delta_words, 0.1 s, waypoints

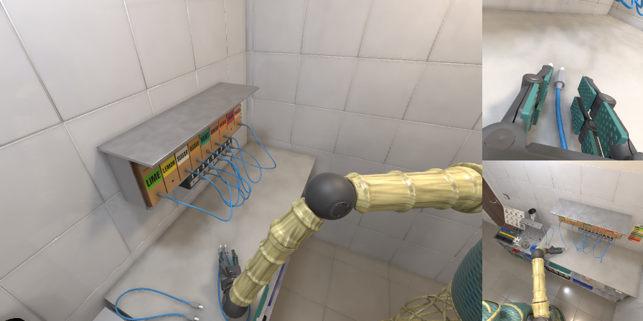R -77 888 550, -16 37 91, 98 0 18, 37. Base. Camera 919, -1 57 82, 100 2 0

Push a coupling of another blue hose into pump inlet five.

R left 11 away 35 tipaway 0 close 10 B500500500
